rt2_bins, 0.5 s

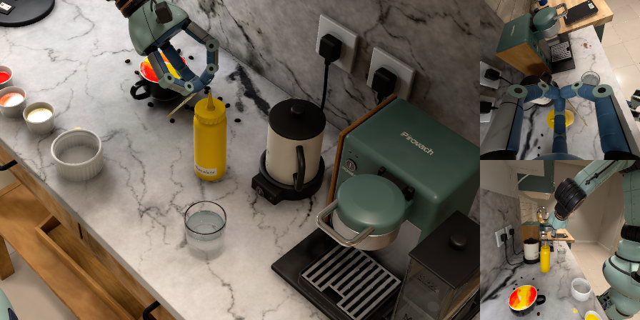R 376 314 255, 64 -49 -59, -75 -21 -63, 0, tips 0 -8 133, 8 4 133, -6 3 133. Camera 432 -558 1035, 0 68 -73, 100 2 3

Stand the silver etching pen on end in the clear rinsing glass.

0 153 64 97 72 83 153 255 128 128 128 128 128 128 128 128 128
